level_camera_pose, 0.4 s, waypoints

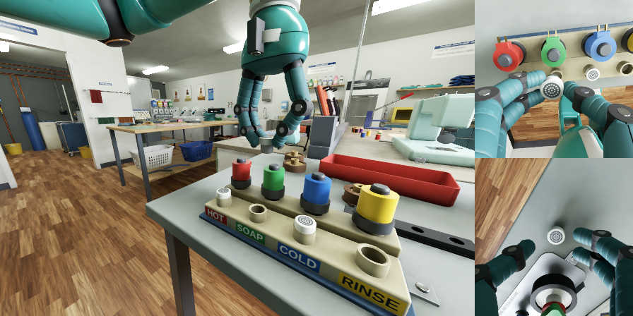R 333 119 -23, 0 100 1, -3 -1 100, 40, tips 0 -29 146, 12 28 147, -12 28 146. L 46 35 235, 1 100 0, 71 -1 -71, 16, tips 0 17 145, 12 -17 146, -12 -16 147. Base. Camera 187, 0 28 96, 100 0 0
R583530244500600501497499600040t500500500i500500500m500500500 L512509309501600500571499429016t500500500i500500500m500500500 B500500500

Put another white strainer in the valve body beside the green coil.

Rm500499500 L508520302501600499571499429002t500493498i500505498m500506498
